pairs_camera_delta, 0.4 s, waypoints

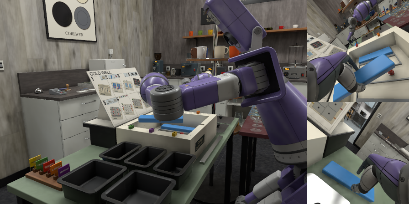R 117 65 1523, -1 98 20, -92 -9 38, 22, tips 15 21 125, 15 72 126, 7 44 74, -10 40 66. L 36 71 1087, 3 96 27, -13 27 -95, 29, tips 15 -16 124, 16 -76 125, 6 -46 63, -10 -43 55. Base. Camera 426, -2 -98 -19

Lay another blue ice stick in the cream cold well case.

R: position x=-8 y=+2 z=+3 rotation rx=+0.4 ry=-0.1 rz=+0.3 grip=-1 thumb thumb_x=+0 thumb_y=+0 thumb_z=+0 index index_x=+0 index_y=+0 index_z=+0 middle middle_x=+0 middle_y=+0 middle_z=+0 ring ring_x=+0 ring_y=+1 ring_z=-1 | L: position x=+74 y=+33 z=+77 rotation rx=+1.6 ry=+18.6 rz=+3.6 grip=-15 thumb thumb_x=+1 thumb_y=-19 thumb_z=-3 index index_x=+2 index_y=+17 index_z=-3 middle middle_x=+0 middle_y=+0 middle_z=+0 ring ring_x=+0 ring_y=+0 ring_z=+0 | base forward=+0 left=+0 turn_left=+0.0
